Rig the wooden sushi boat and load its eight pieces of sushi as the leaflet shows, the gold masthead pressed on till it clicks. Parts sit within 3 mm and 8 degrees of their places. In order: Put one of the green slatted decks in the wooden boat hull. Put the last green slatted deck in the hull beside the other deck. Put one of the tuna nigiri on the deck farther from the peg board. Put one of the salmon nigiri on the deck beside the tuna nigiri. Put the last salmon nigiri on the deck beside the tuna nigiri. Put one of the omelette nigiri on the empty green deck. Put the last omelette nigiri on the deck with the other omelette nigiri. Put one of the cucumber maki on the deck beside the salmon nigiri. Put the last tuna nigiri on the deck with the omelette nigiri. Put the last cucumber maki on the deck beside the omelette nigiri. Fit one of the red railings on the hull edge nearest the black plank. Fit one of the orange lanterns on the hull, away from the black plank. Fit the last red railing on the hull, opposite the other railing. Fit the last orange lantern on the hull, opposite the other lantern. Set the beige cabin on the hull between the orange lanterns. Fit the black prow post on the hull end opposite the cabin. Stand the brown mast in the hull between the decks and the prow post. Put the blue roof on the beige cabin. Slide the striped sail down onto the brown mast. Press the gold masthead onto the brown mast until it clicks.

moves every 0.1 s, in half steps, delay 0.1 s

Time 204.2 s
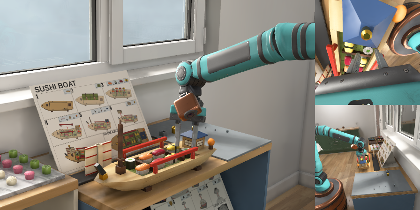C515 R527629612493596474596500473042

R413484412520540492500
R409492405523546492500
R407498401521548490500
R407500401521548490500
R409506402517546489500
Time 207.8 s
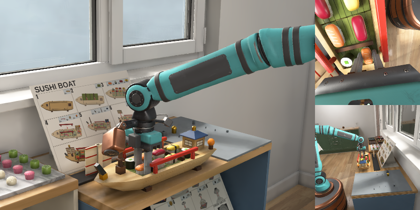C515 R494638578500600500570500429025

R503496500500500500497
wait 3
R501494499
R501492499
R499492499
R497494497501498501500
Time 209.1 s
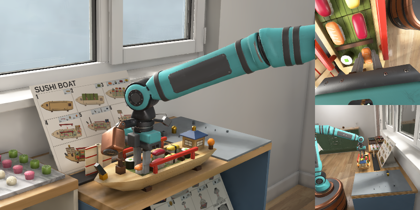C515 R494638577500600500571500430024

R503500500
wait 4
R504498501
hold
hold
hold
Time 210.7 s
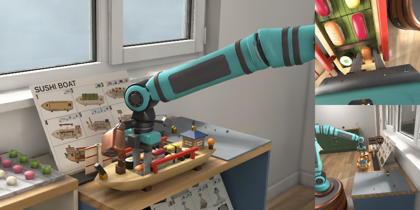C515 R494638577500600500572500430032

R501464501497504503500
R499454501494512506500
R494450508490526513500
R487456518486544520500
R481460532483558525500
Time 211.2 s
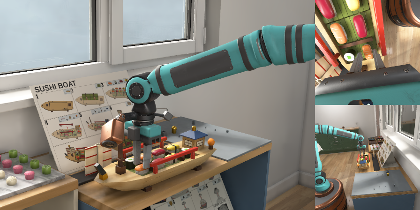C515 R493632578498600498567500426032

R479466544484568530500
R477472548486564528500
R480482545490550524500
R483496537494534517500
R484514524
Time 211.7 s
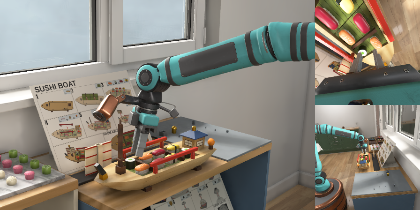C515 R489626586478597492533500405032

R489520511
hold
hold
hold
hold
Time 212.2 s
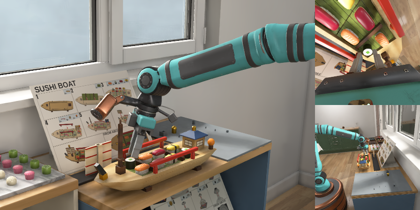C515 R486629588473596493525500403032

R501498499500500500506
hold
hold
hold
R500502500
R499512499
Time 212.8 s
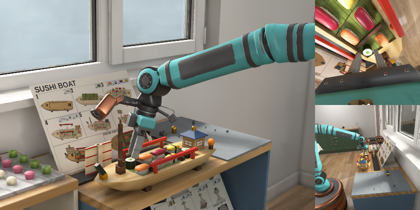C515 R486629588473596493525500403038

R496524499500498500500
R492534497
R492536497
R492532497
R496524496
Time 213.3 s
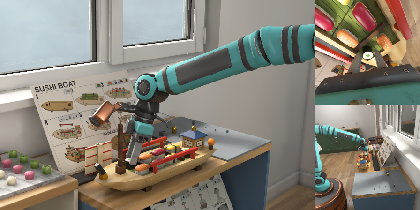C515 R485635588474596493526500403038

hold
hold
hold
hold
R500498500500500500497
hold
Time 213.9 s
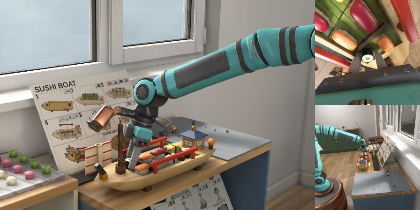C515 R484637588474596493526500403038

R503496500501500501497
R503496500
R503496500500500500497
hold
hold
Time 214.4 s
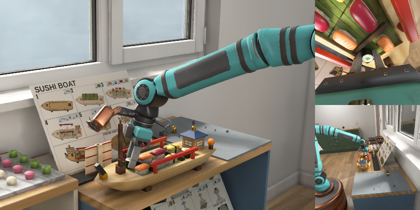C515 R484637588473596493526500403031

R501494499
R501492499
R501490499
R501492499
R500496497501498501500
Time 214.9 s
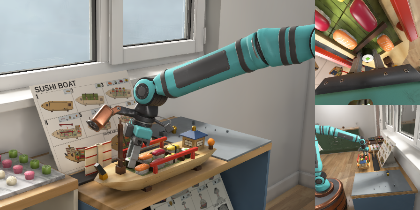C515 R484637588474596493526500403030

hold
R501502496
R500506497
hold
R501502499
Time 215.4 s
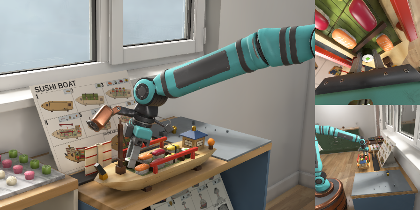C515 R484637587473596493527500404030

hold
hold
R503498500500500500512
hold
hold
hold
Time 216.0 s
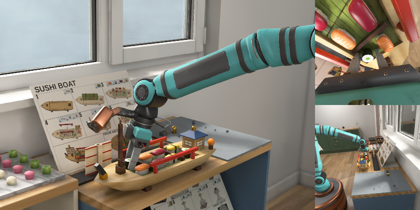C515 R484637587473596493527500404042

R503490500
R507478501
R513454499500496497500
R517430497501490493500
R516406487504482484500
R510390473509474477500
